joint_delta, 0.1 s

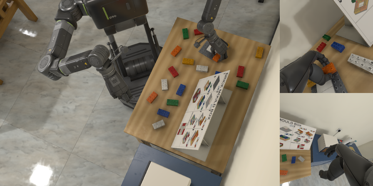R joints 96 28 -62 96 68 -96 46, 508 -82 448, 0 0 -100, 97 26 0, 54, tips 15 12 124, 23 81 125, 6 81 125, -10 40 66, -22 39 59. L joints -16 83 -30 119 9 -54 105, 306 444 27, 3 -2 -100, -82 -58 -1, 25, tips 15 -26 124, 24 -66 125, 7 -66 125, -10 -43 56, -22 -42 50. Torso joints 354. Base. Camera 1061 42 1801, -36 -4 -93, 27 95 -15

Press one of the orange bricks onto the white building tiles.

R501498499497500500499499t500500500i500500500m500500500r500500500l500500500 L494484495478486525502485t502465486i497518494m499516493r500501500l501500500 B500500500
